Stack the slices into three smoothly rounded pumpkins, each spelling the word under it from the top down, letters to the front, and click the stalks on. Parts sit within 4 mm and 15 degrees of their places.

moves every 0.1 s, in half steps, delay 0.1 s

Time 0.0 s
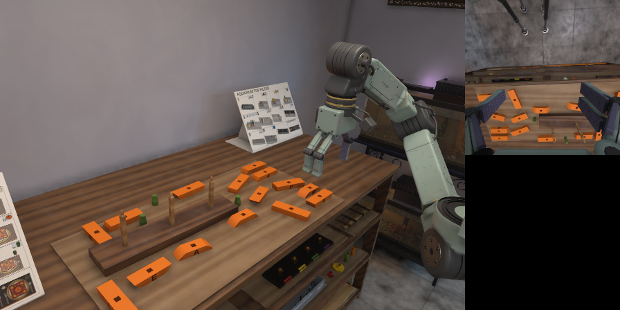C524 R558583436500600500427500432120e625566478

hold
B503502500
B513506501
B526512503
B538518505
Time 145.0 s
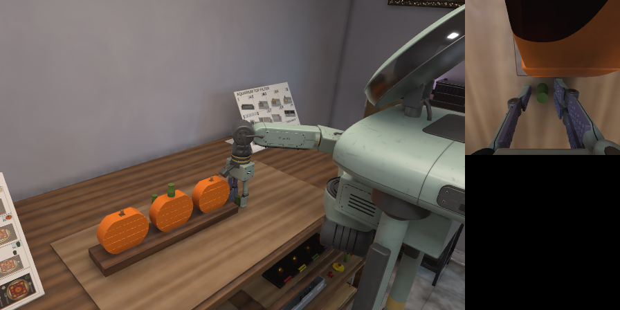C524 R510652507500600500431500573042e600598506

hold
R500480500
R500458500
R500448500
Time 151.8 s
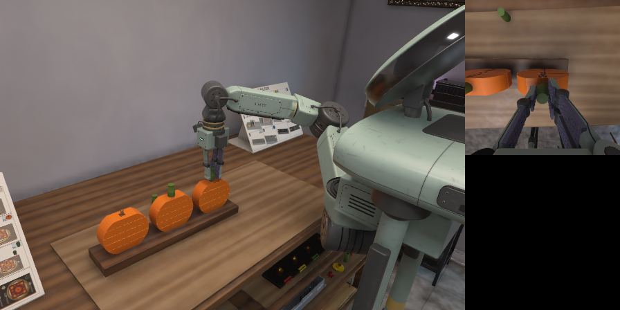C524 R487619490500600500573500569019e575577503

R500514500
R500518500
R501520501
hold
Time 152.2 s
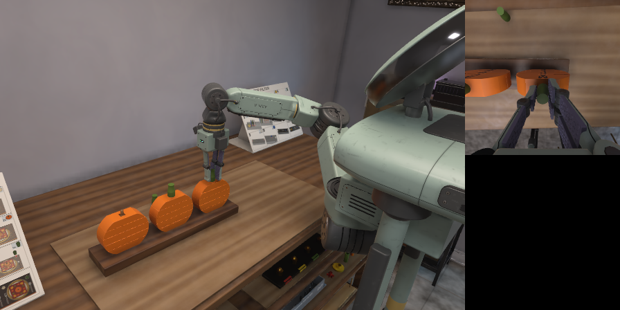C524 R487621490500600500573500569020e575577503

hold
hold
R500506500
R500498500
R500496500
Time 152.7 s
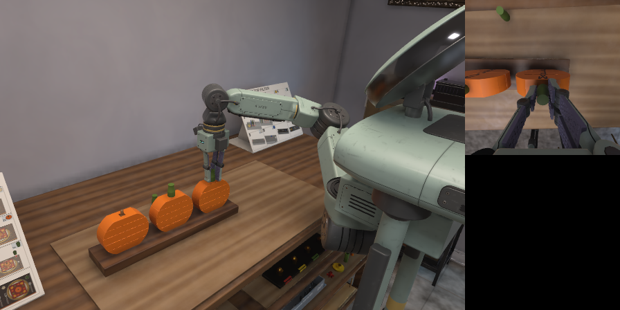C524 R487621490499600500573501569019e575578503

hold
hold
R500496500501500499522
hold
hold
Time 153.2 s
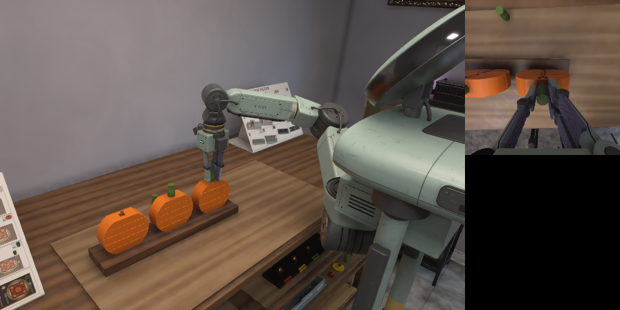C524 R487621490500600500573500569019e575578503

hold
hold
hold
R500486500
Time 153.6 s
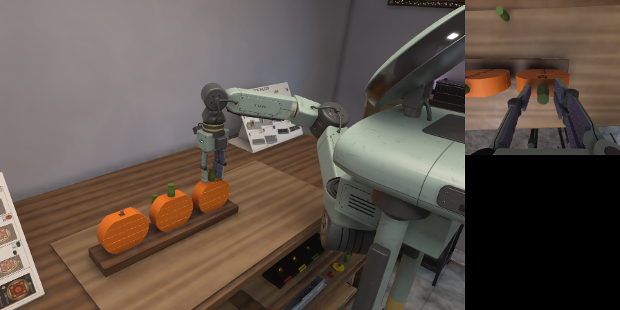C524 R487621490500600500573500569042e575577503

R500458500
R487440504
R463440508
R432466516
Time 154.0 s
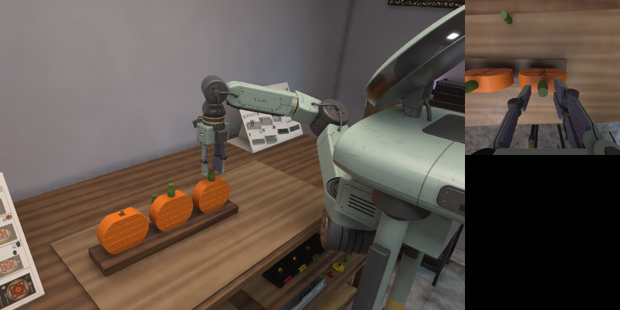C524 R487615490500600500573500569042e574574502

R405506523
R394540525
R389556527
R394564525
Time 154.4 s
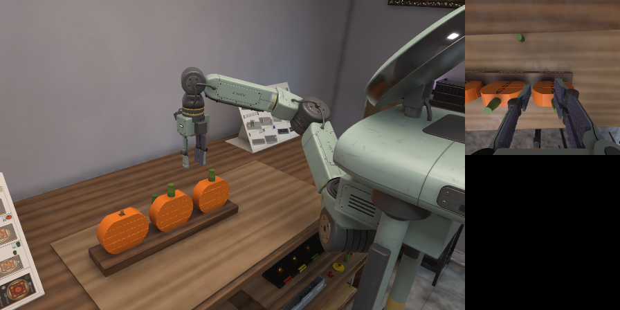C524 R472611494501600500573500569042e556574500

R396572525
R405582523
R413592520
R436590515
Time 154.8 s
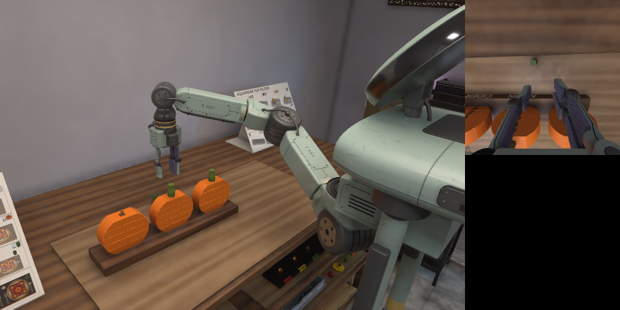C524 R449626500501600499573500569042e537582498

R462580509
R483554505
hold
R499506501
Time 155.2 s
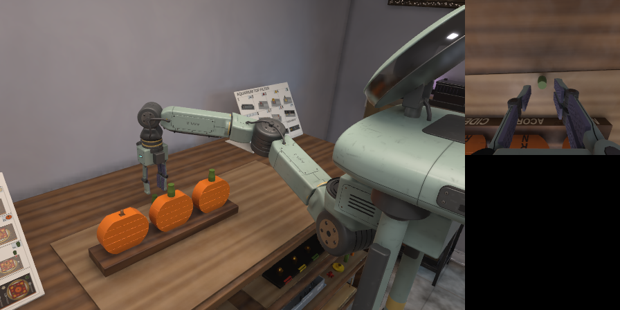C524 R440642502501600500573499569042e529591497

hold
hold
hold
R501522499
R501544499
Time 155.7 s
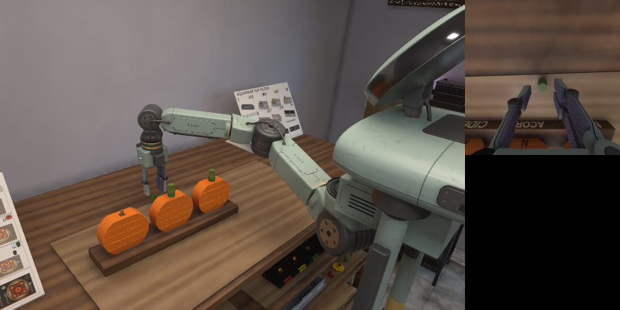C524 R439642502500600500573500569042e529591497

R500556500
R500548500
R500526500
hold
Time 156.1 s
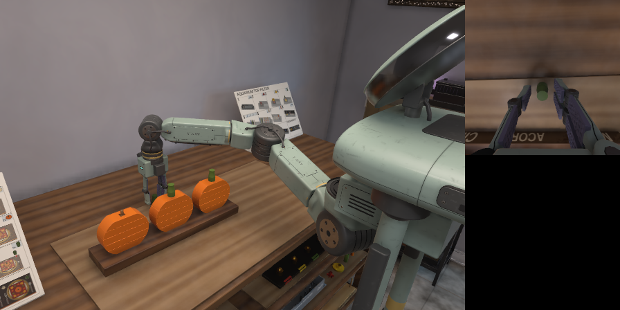C524 R440651502501600500573500569042e530595499

hold
hold
R499500499500500500469
hold
hold
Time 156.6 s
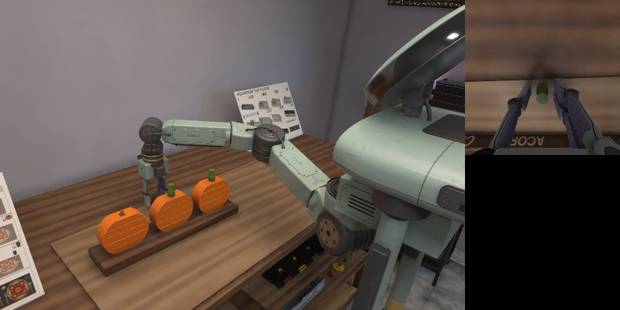C524 R440653502500600500573500569042e530596499

hold
hold
hold
hold
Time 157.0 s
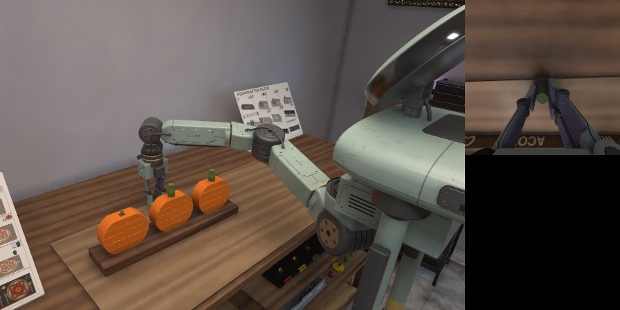C524 R439653502500600500573500569020e530596499

hold
R500486497
R500458492
R498432469
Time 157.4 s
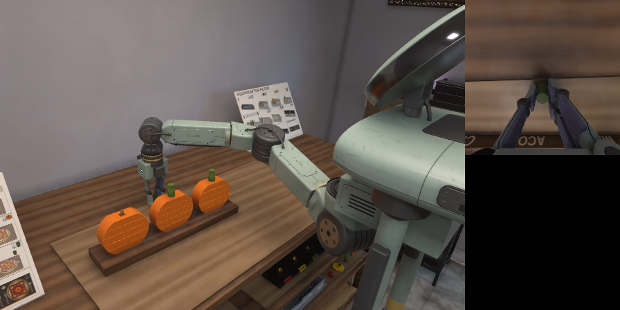C524 R439653502500600500573500569020e530595499

R494418433
R492418405
R489416394
R490420392
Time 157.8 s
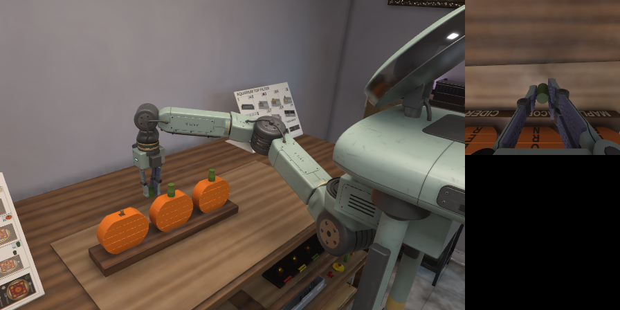C524 R438637490500600501573500569019e528587495

R490426392
R489426388
R490430390
R489430388
